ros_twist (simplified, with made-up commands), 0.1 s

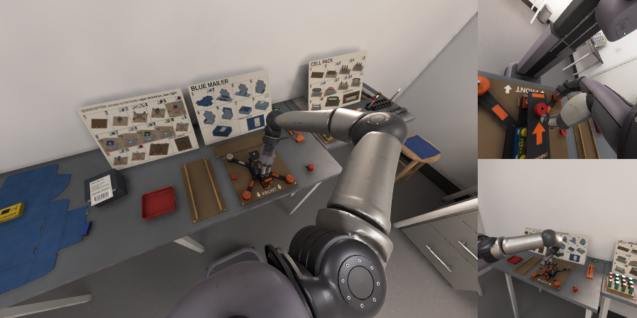R 392 -262 103, 0 0 -100, -76 65 1, 43, tips 12 11 105, 20 67 106, 5 68 105, -8 34 55. Base. Head -22 55. Camera 118 -29 665, 53 -21 -82, -38 -93 0

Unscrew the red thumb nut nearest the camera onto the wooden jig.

twist: {linear: {x: 0.004, y: 0.000, z: -0.083}, angular: {x: -0.04, y: 0.02, z: 0.03}}
gripper: {position: 0.036}
thumb: {thumb_x: 0.005, thumb_y: 0.032, thumb_z: 0.000}
index: {index_x: 0.000, index_y: -0.016, index_z: 0.000}
middle: {middle_x: 0.000, middle_y: -0.010, middle_z: 0.000}
ring: {ring_x: 0.000, ring_y: 0.000, ring_z: 0.000}
cmd_vel: {linear: {x: 0.000, y: 0.000}, angular: {z: 0.00}}
head: {pan: 0.00, tilt: 0.00}
